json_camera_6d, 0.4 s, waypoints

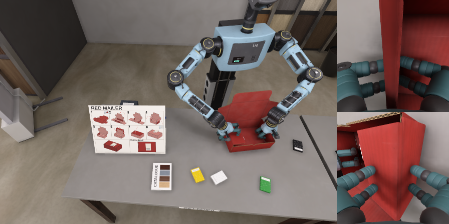R 381 140 1097, 60 47 65, -79 46 40, 53, tips 18 -35 117, 19 35 117, -19 35 118, -19 -35 117. L 610 155 1155, 11 64 76, -99 16 1, 4, tips 19 14 109, 19 -6 100, -19 -6 100, -19 14 109. Base. Camera 986, -1 -66 -75
{"right": {"position": [0.381, 0.140, 1.097], "rotation": [0.110, 0.752, -0.650, -0.792, 0.462, 0.399], "gripper": 0.053, "thumb": [0.018, -0.035, 0.117], "index": [0.019, 0.035, 0.117], "middle": [-0.019, 0.035, 0.118], "ring": [-0.019, -0.035, 0.117]}, "left": {"position": [0.610, 0.155, 1.155], "rotation": [0.115, 0.748, -0.653, -0.987, 0.158, 0.008], "gripper": 0.004, "thumb": [0.019, 0.014, 0.109], "index": [0.019, -0.006, 0.100], "middle": [-0.019, -0.006, 0.100], "ring": [-0.019, 0.014, 0.109]}, "base": [0.000, 0.000, 0.000]}

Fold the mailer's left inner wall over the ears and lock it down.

{"right": {"position": [0.387, 0.148, 1.105], "rotation": [0.103, 0.750, -0.653, -0.930, 0.307, 0.205], "gripper": 0.054, "thumb": [0.018, -0.036, 0.117], "index": [0.019, 0.035, 0.117], "middle": [-0.019, 0.035, 0.118], "ring": [-0.019, -0.035, 0.118]}, "left": {"position": [0.611, 0.157, 1.158], "rotation": [0.111, 0.749, -0.653, -0.986, 0.165, 0.021], "gripper": 0.000, "thumb": [0.019, 0.010, 0.107], "index": [0.019, 0.004, 0.083], "middle": [-0.019, 0.004, 0.083], "ring": [-0.019, 0.003, 0.105]}, "base": [0.000, 0.000, 0.000]}
